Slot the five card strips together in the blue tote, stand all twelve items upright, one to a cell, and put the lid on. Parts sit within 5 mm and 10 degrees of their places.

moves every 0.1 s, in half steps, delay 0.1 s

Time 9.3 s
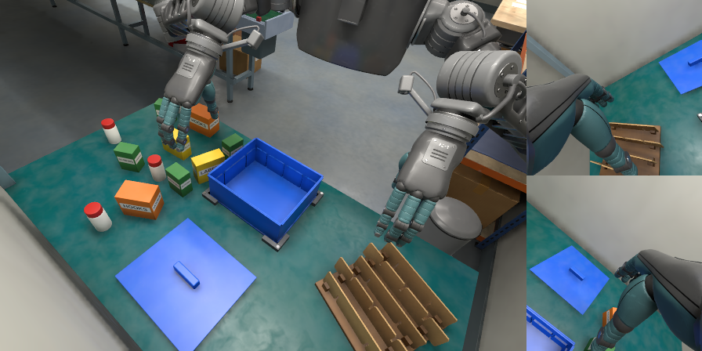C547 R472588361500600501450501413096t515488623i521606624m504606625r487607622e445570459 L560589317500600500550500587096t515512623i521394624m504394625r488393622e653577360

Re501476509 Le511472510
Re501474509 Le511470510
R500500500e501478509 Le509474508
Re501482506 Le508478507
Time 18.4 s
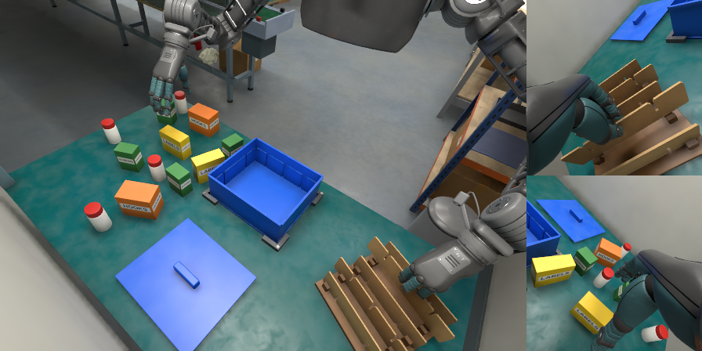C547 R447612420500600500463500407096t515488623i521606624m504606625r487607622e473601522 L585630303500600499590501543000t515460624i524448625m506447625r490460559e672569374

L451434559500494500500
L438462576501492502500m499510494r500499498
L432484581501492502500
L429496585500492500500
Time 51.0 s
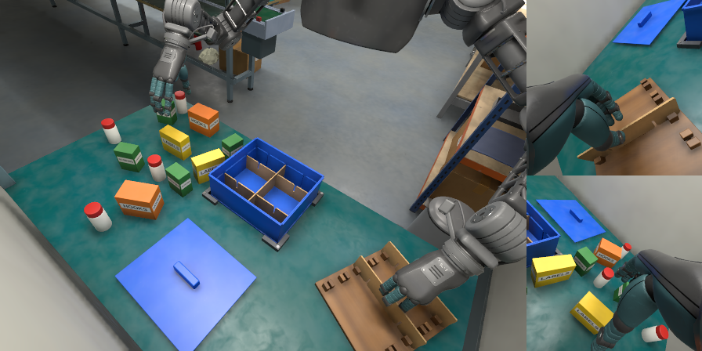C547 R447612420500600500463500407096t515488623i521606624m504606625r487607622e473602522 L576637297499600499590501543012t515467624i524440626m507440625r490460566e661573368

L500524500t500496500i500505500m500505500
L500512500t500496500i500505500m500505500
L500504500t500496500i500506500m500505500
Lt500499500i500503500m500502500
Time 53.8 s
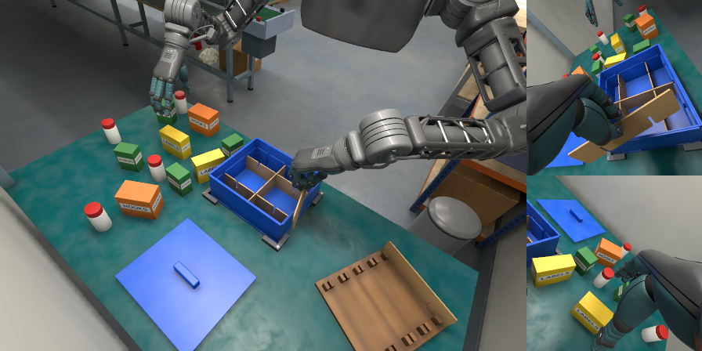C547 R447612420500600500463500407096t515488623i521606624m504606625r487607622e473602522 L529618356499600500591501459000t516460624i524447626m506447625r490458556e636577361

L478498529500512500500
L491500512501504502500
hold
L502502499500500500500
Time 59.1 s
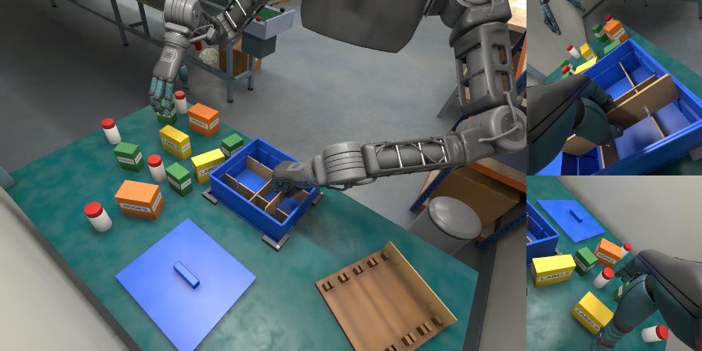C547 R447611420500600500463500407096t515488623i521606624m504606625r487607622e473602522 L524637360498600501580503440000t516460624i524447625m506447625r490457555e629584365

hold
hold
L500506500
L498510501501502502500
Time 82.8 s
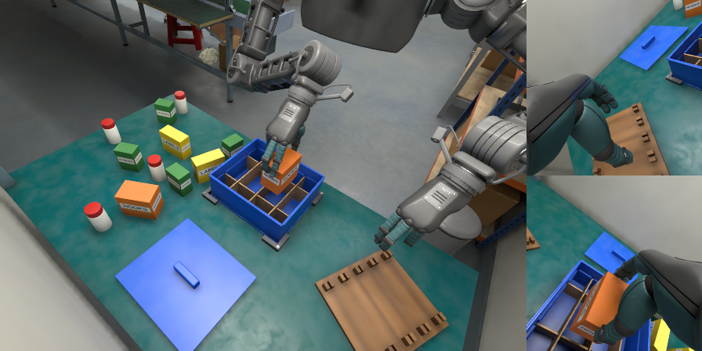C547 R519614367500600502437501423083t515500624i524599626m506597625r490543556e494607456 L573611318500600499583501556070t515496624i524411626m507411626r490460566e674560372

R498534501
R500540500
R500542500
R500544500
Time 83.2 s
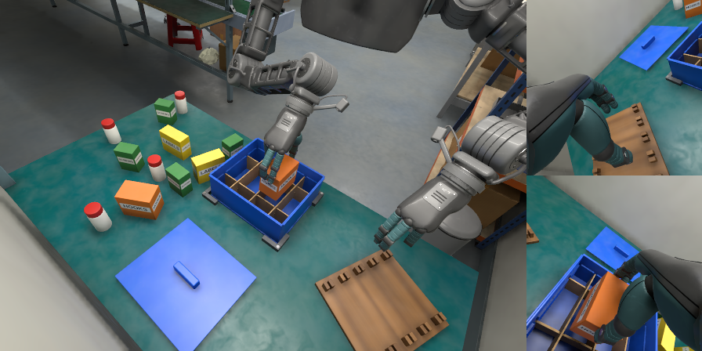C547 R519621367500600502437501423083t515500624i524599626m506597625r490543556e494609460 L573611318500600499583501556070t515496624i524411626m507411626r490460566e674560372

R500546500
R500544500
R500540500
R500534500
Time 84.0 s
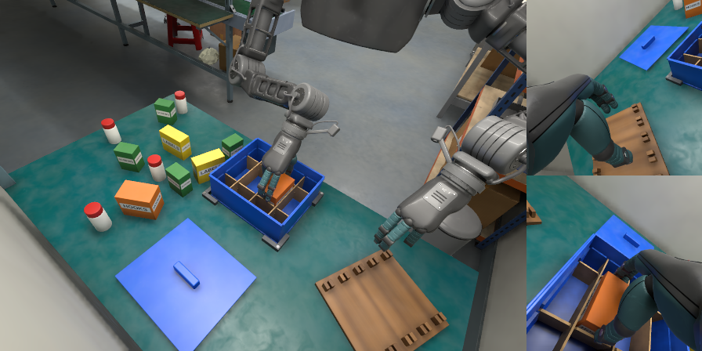C547 R519637368500600502437501422084t515499624i524599626m506597625r490543556e494611465 L573611318500600499583501556070t515496624i524411626m507411626r490460566e674560372

Rt500495500i500503499m500505500
Rt500492500i500504499m500506500r500498504
Ri500504499m500504500r500497506
Ri500501500r500498508
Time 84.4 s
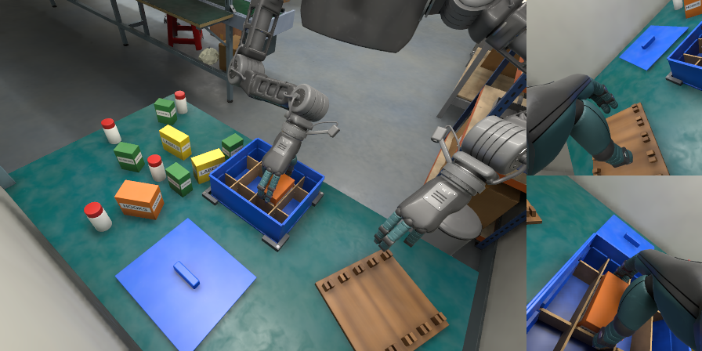C547 R519637368500600501437501422096t515491624i524604625m506603625r490541558e494611465 L573611318500600499583501556070t515496624i524411626m507411626r490460566e674560372

R500496500
R500478500r500500504
R495458503500498500500
R476444514500486500500
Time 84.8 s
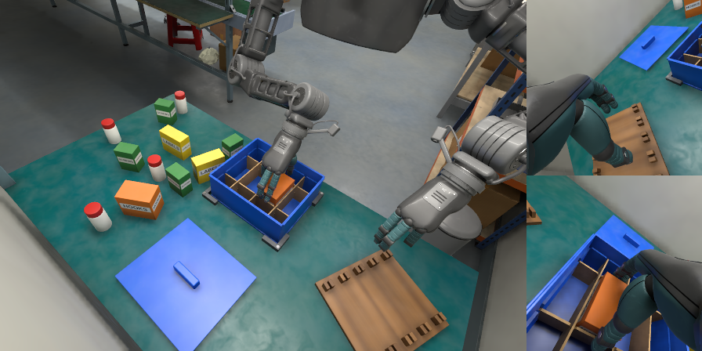C547 R519634368500600501437501422096t515489624i524604625m506604625r490540565e494611464 L573611318500600499583501556070t515496624i524411626m507411626r490460566e674560372

R453444527500472500500r500500501
R433466539500460500500
R423490547502454499500
R421500551502452499500e410474585
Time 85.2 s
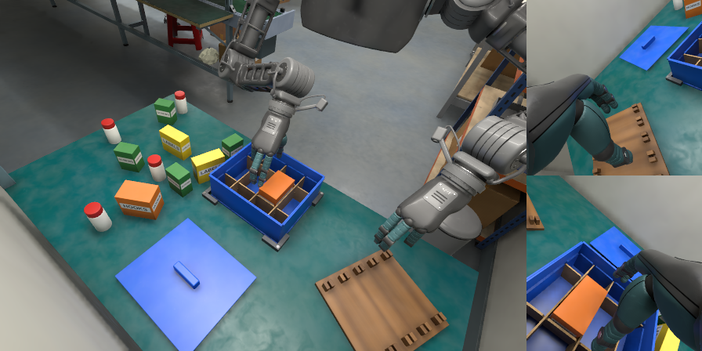C547 R506625376500600502461502408096t515489623i524604625m506604625r490540566e479608475 L573611318500600499583501556070t515496624i524411626m507411626r490460566e674560372

R421500551500450500500
R420500549500450500500
R420500549500450500500
R420500549499450498500
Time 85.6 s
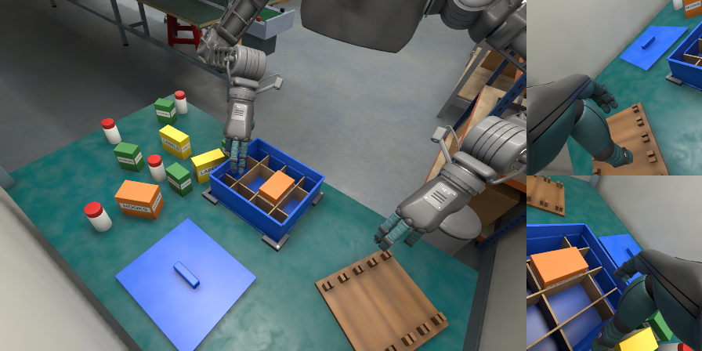C547 R491625385499600502493502400096t515489623i524604625m506604625r490540566e462599494 L573611318500600499583501556070t515496624i524411626m507411626r490460566e674560372

R420500549499450498500
R420500549502450499500
R422500548502450499500
R422498548500450500500
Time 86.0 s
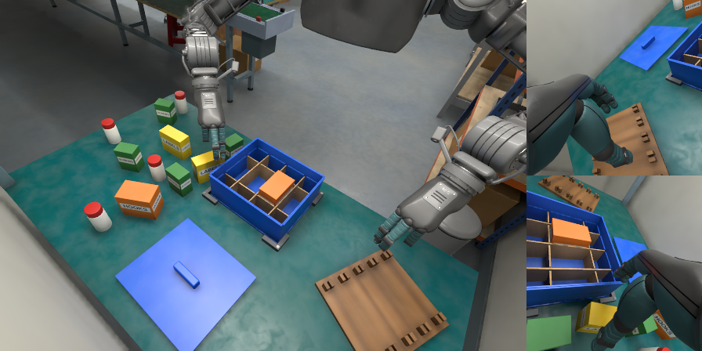C547 R473625396499600501531502405096t515489623i524604625m506604625r490540566e451585507 L573611318500600499583501556070t515496624i524411626m507411626r490460566e674560372

R421498551500450500500
R420500549499450498500
R422502548499450498500
R423502547500450500500
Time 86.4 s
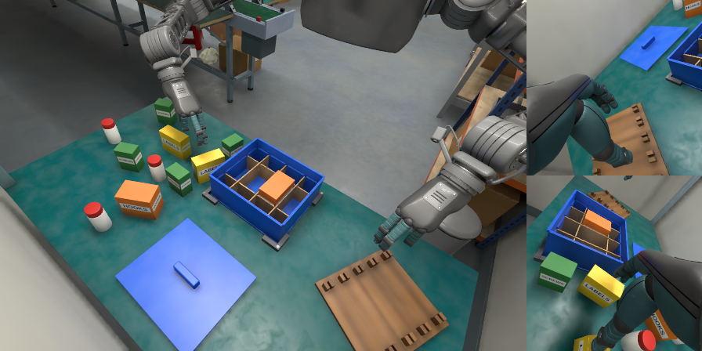C547 R455624407500600500563500423096t515489623i524604625m506604625r490540566e447576512 L573611318500600499583501556070t515496624i524411626m507411626r490460566e674560372

R430508543501456502500
R454524529500470500500
R479534515502484499500
R494524506
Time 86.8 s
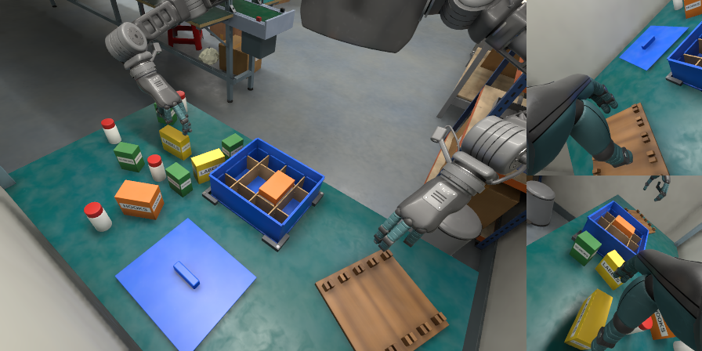C547 R442628415500600500582500443096t515489623i524604625m506604625r490540566e446577510 L573611318500600499583501556070t515496624i524411626m507411626r490460566e674560372

R498508501
hold
hold
R502514499
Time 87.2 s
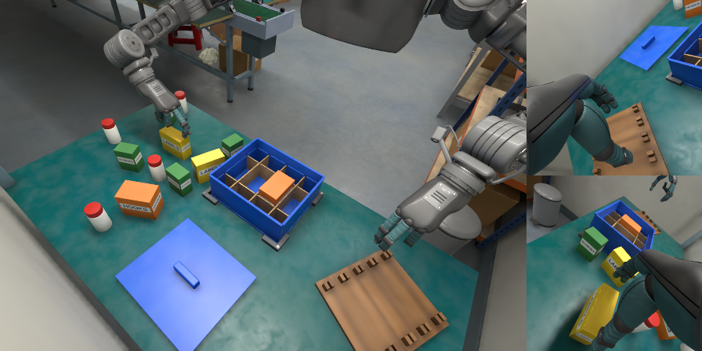C547 R442630415500600501583500444096t515489623i524604625m506604625r490540566e447577510 L573611318500600499583501556070t515496624i524411626m507411626r490460566e674560372

R500530500t500508501i500496500m500495500
R500536500
R502532499i500495500m500495500
R500522500t500504500i500495500m500495500
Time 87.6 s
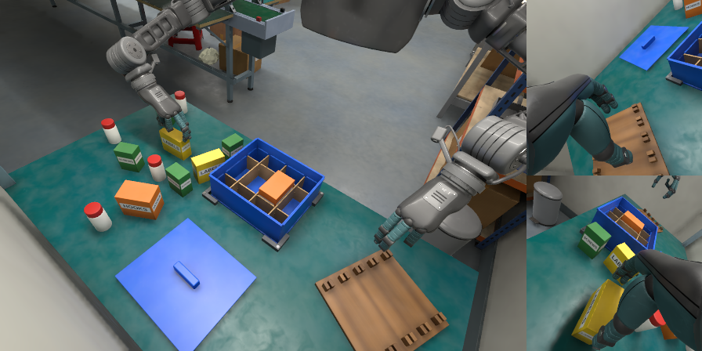C547 R442636415500600501583500444088t515496624i524599625m506600625r490540566e448579509 L573611318500600499583501556070t515496624i524411626m507411626r490460566e674560372

R500512500t500499500i500494500m500495500
Rt500501500i500499500m500499500
R500502500t500507501i500498501m500498501r500500499
Rt500514501i500497501m500497500r500500497
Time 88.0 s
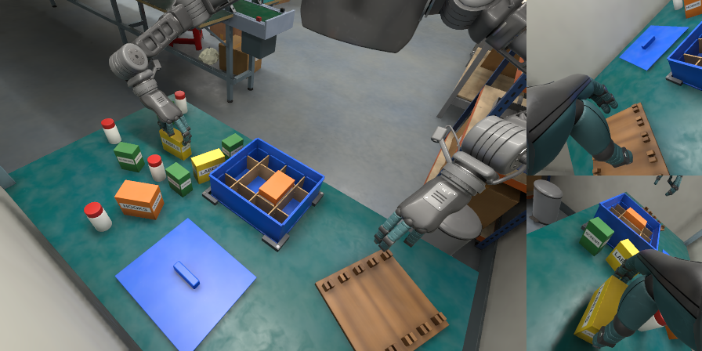C547 R442638415500600501583500444086t515496624i524597625m506597625r490540566e448580509 L573611318500600499583501556070t515496624i524411626m507411626r490460566e674560372

Rt500516501i500493501m500494500
Rt500514501m500493500r500500497
Ri499492501m500492500r500500497
R500498500
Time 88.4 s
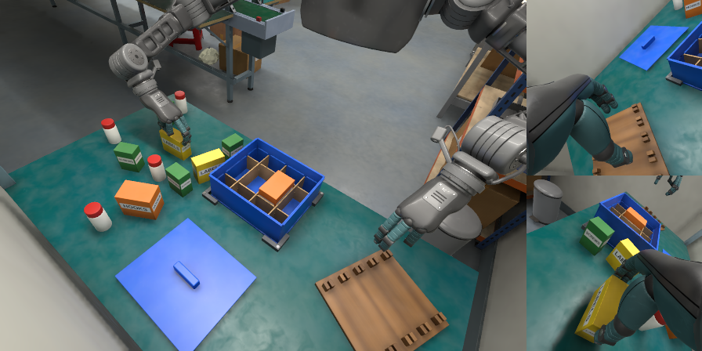C547 R442638415500600501583500444082t515499624i524596625m506597625r490540562e448580509 L573611318500600499583501556070t515496624i524411626m507411626r490460566e674560372

R500480500r500500497
R502458499
R506432494500504500500r500501497
R516412488500510500500
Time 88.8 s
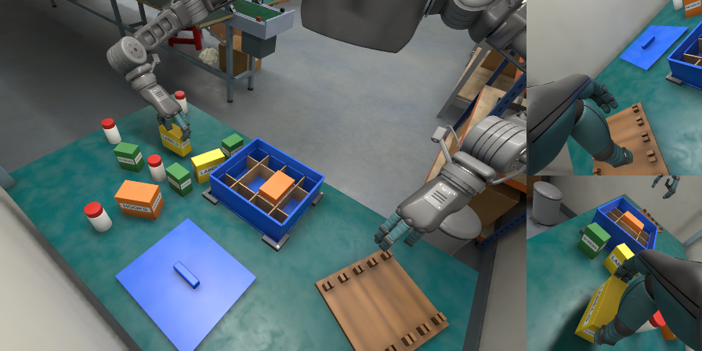C547 R443629415500600501582500443082t515499624i523596625m506596625r490540559e447577510 L573611318500600499583501556070t515496624i524411626m507411626r490460566e674560372

R534410478500518500500
R551422468500526500500t501513501r500501498
R568442458500536500500
R578462452500542500500
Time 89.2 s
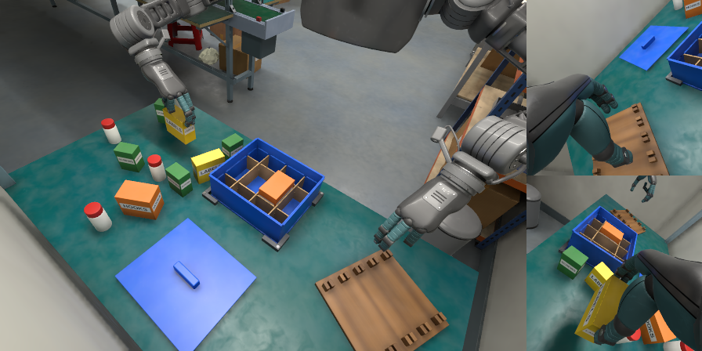C547 R455612407499600501566501425082t515499624i523596625m506596625r490542556e445574510 L573611318500600499583501556070t515496624i524411626m507411626r490460566e674560372

R584482446499546498500r500502499
R588496444499548498500
R588502444499548498500
R588502444499546498500
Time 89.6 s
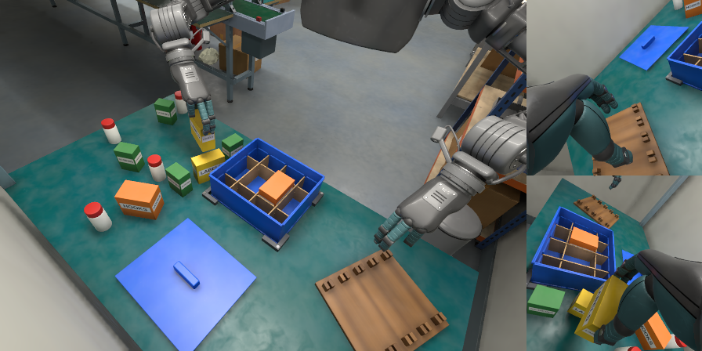C547 R472611396500600501540501409082t515499624i523596625m506596625r490544555e447580503 L573611318500600499583501556070t515496624i524411626m507411626r490460566e674560372

R588502444500546500500
R587504442500548500500
R587504442498548501500
R588502444498548501500
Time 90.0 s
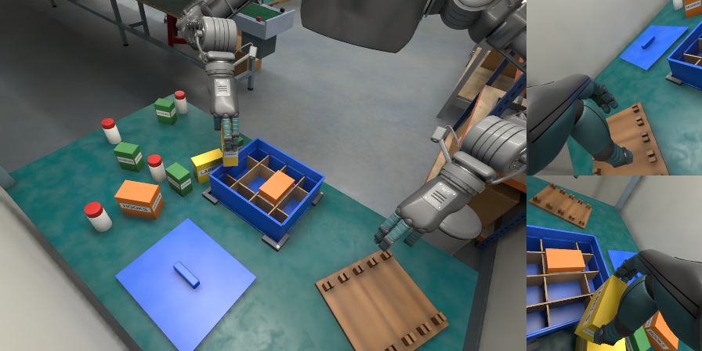C547 R491612384500600501506501400082t515499624i523596625m506596625r490544555e455591486 L573611318500600499583501556070t515496624i524411626m507411626r490460566e674560372

R586502445497548499500
R585504443499548498500
R587502442500548500500
R588502444500548500500
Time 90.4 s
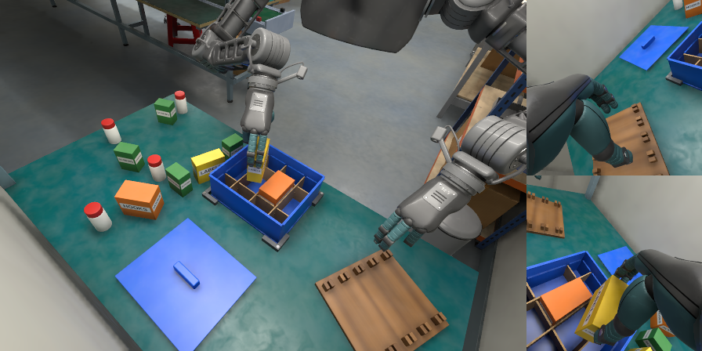C547 R510612371501600501470501405082t515499624i523596625m506596625r490544555e471599465 L573611318500600499583501556070t515496624i524411626m507411626r490460566e674560372

R586502445498546501500
R581502448498544501500
R565502460500534500500t499513501i500493501
R544502472500524500500
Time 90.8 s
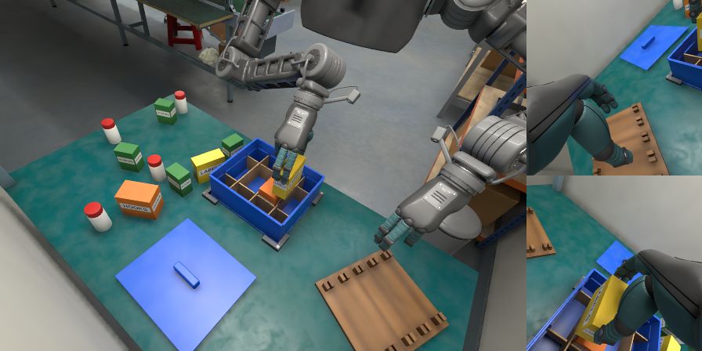C547 R528613360501600500442501419082t515499624i523596625m506596625r490544555e491600448 L573611318500600499583501556070t515496624i524411626m507411626r490460566e674560372

R520502486
R507500496500504500500
hold
hold
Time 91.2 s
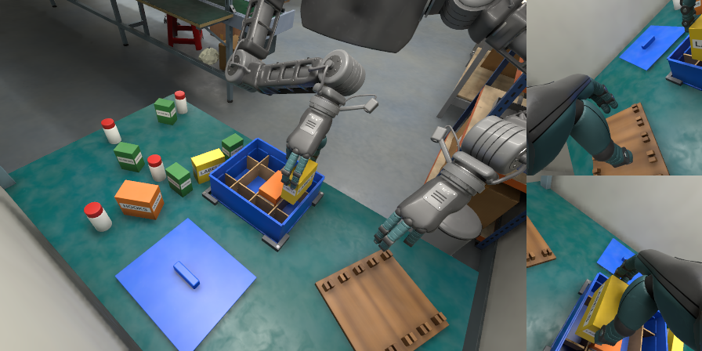C547 R530613359500600501437501423082t514499624i524596625m506596625r490544555e495599445 L573611318500600499583501556070t515496624i524411626m507411626r490460566e674560372

R500506500498500501500
R499514498
R497524499
R498534501t501514501
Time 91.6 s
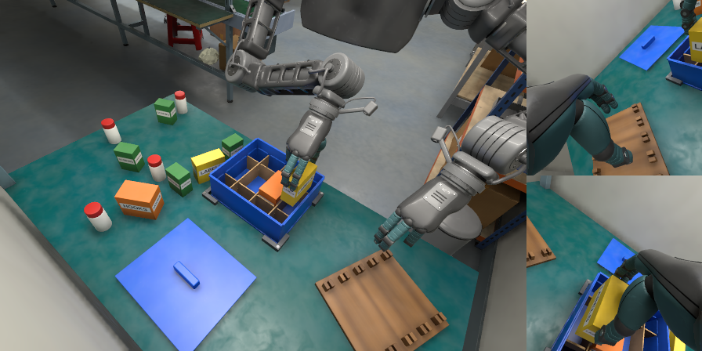C547 R530616358500600500437500423082t514499624i524596625m506596625r490544555e495600446 L573611318500600499583501556070t515496624i524411626m507411626r490460566e674560372

R500540500
R500542500499502498500
R500544500
R501546502500500500500e495508512
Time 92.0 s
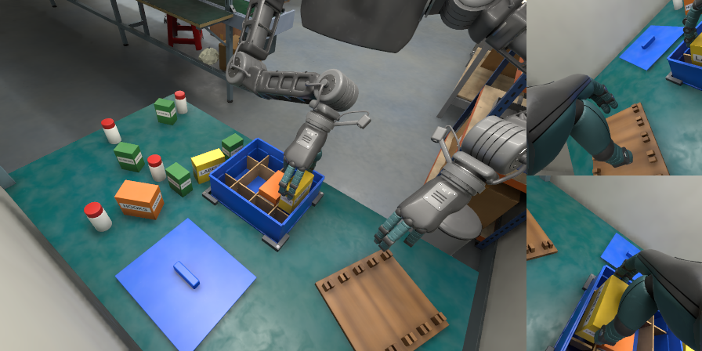C547 R530625358501600499436500423082t515499624i524596625m506596625r490544555e495603450 L573611318500600499583501556070t515496624i524411626m507411626r490460566e674560372

R500544500
R499540498
R500536500
R501530502t501510501i500495501m500495500
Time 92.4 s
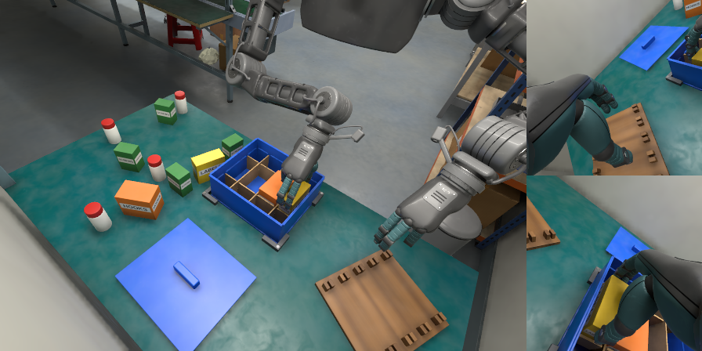C547 R530635359500600500436500423082t515499624i524596625m506596625r490544555e495605452 L573611318500600499583501556070t515496624i524411626m507411626r490460566e674560372

R500518500t500503500i500498500m500498500
R500508500t500499500i500501500m500501500
R500502500t500497500i500503500m500503500
Rt500496500i500502501m500505500
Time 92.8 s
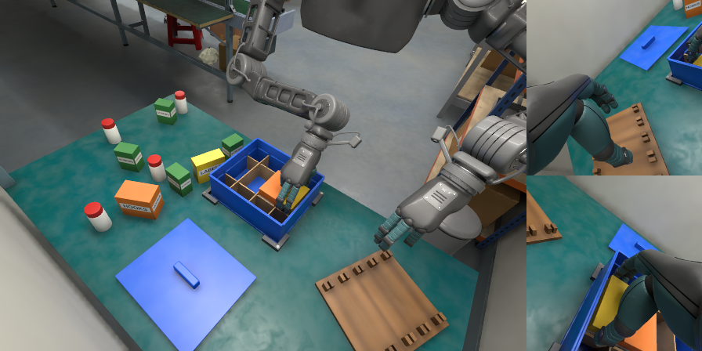C547 R530637359500600500436500423087t515496624i524598625m506598625r490544555e495605453 L573611318500600499583501556070t515496624i524411626m507411626r490460566e674560372

Rt500493499i500504500m500507500r500498504
Ri500504499m500505500r500499505
Rt500497500m500502500r500499505
Rr500499506
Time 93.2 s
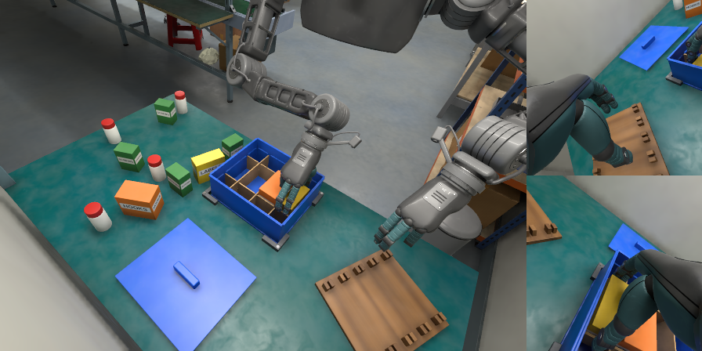C547 R530637359500600500436500423096t515490623i524603625m506604625r490542560e495605453 L573611318500600499583501556070t515496624i524411626m507411626r490460566e674560372

R500494500i500501500
R500476500r500499504
R493456500500502500500
R472440500500508500500
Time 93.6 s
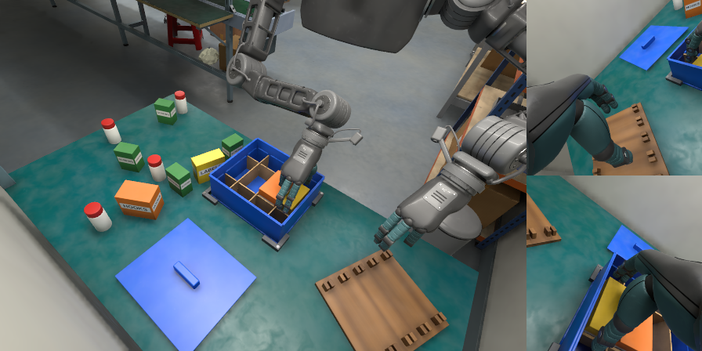C547 R530632359500600500436500423096t515490624i524604625m506604625r490541565e495604452 L573611318500600499583501556070t515496624i524411626m507411626r490460566e674560372

R446440499500516500500
R418466499500524500500e471486498
R402492499501530502500t500499500e466490506
R394500501501532502500e468492509
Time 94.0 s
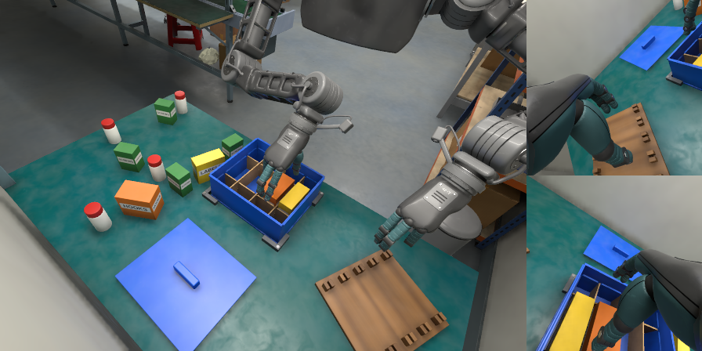C547 R514624358500600499424500435096t515490624i524604625m506604625r490541565e489602451 L573611318500600499583501556070t515496624i524411626m507411626r490460566e674560372

R396500500502532499500
R395500499500532500500
R393502500500532500500
R394502501500530500500
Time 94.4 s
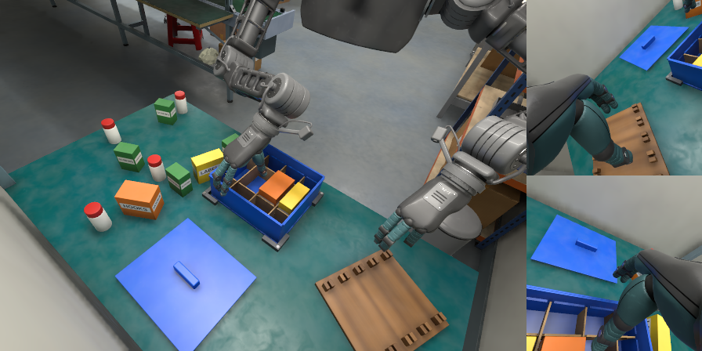C547 R490624358501600500410500456096t515489623i524604625m506604625r490541565e484600453 L573611318500600499583501556070t515496624i524411626m507411626r490460566e674560372

R396500500501530502500
R395500499501532502500e475480494
R397500498500532500500r500499501e473478490
R395500499500532500500
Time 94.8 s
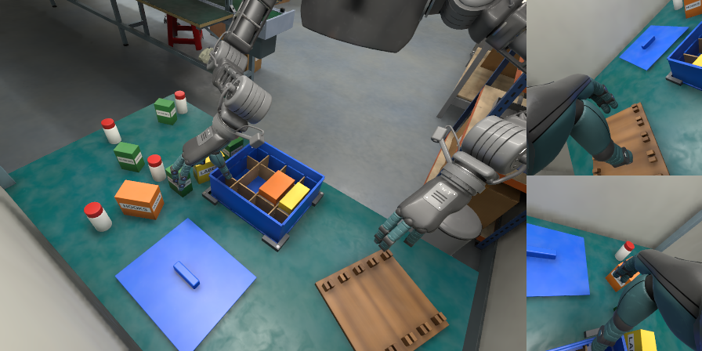C547 R465624358501600500402501481096t515489624i524604625m506604625r490540566e478597452 L573611318500600499583501556070t515496624i524411626m507411626r490460566e674560372

R394500501500532500500
R396500500500532500500
R397502498501530502500
R399502497501530502500
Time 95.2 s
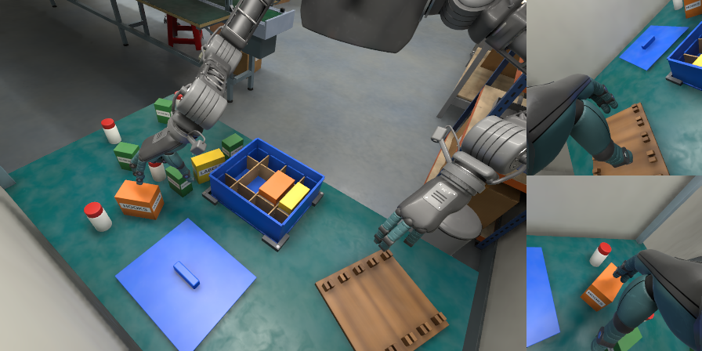C547 R444625358501600501400501502096t515489623i524604625m506604625r490540566e475591448 L573611318500600499583501556070t515496624i524411626m507411626r490460566e674560372

R409510500500526500500
R443526501498518501500
R476532502499508503500
R496522500
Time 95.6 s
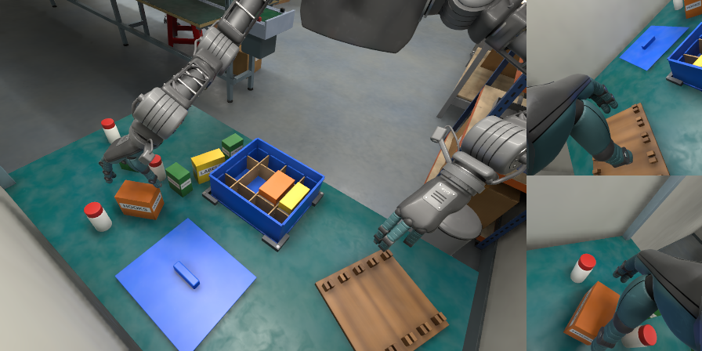C547 R431629358501600501401501516096t515489623i524604625m506604625r490540566e474586444 L573611318500600499583501556070t515496624i524411626m507411626r490460566e674560372

hold
R500500500500500500500
hold
R500504500
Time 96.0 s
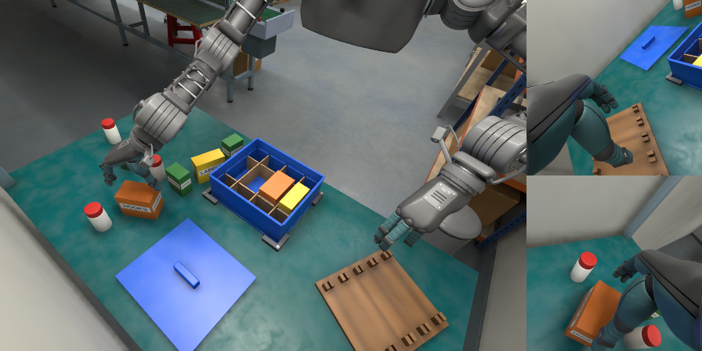C547 R431630358501600501401500516096t515489623i524604625m506604625r490540566e474586444 L573611318500600499583501556070t515496624i524411626m507411626r490460566e674560372

R500516500
R502528499t500508501i500493501m500495500
R502536499
R500532500m500495500
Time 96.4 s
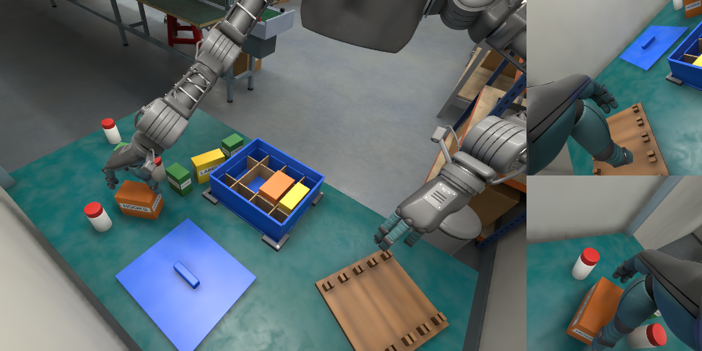C547 R431635358501600501401500516089t515495624i524598626m506600625r490540566e476587443 L573611318500600499583501556070t515496624i524411626m507411626r490460566e674560372

R500520500t500504500m500495500
R500510500t500499500i500502500m500495500
Rm500499500
Rt500506501i500498500m500498500r500500499
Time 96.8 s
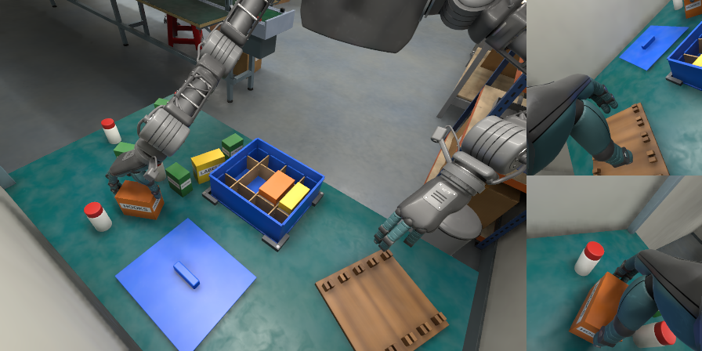C547 R431638358500600501401500516088t515495624i524599626m506597625r490540566e476588443 L573611318500600499583501556070t515496624i524411626m507411626r490460566e674560372

Rt500513502i499494501m500495501r500500497
Rt500517501i499492501m500493500
Rm500492500r500500497
R498500501t500514501m500492500r500500497
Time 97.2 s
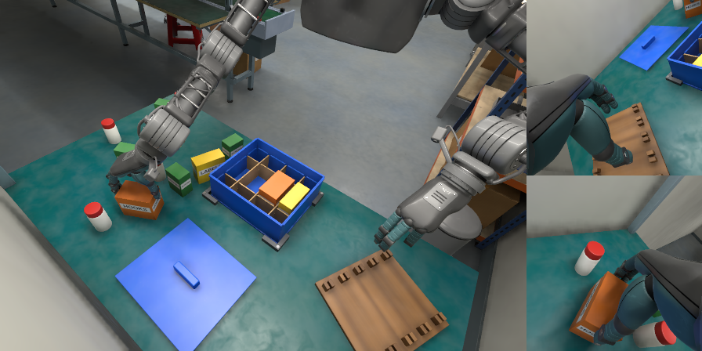C547 R431638358501600501401500516083t515499625i524597626m506596625r490540563e476588443 L573611318500600499583501556070t515496624i524411626m507411626r490460566e674560372

R498492501r500500497
R500474500r500500497
R504448500500498500500r500501497e485492506
R514418504500494500500e478492513
